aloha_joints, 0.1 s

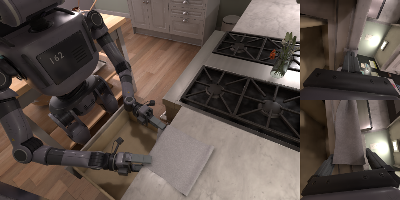R joints 27 25 -42 75 -135 -2 -99, 623 -139 881, 87 47 -10, 9 4 99, 94. L joints 22 4 -48 79 -61 -38 -8, 587 27 898, 99 -13 -9, 9 1 100, 2. Torso joints 419. Camera 833 -293 1537, -45 50 -74, 83 55 -13
[0.384, 0.063, -0.830, 1.377, -1.067, -0.670, -0.142, 0.02, 0.467, 0.435, -0.741, 1.301, -2.352, -0.039, -1.723, 1.00, 0.419]

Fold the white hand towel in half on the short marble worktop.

[0.380, 0.059, -0.831, 1.351, -1.102, -0.660, -0.103, 0.00, 0.459, 0.433, -0.715, 1.326, -2.356, -0.010, -1.732, 1.00, 0.419]
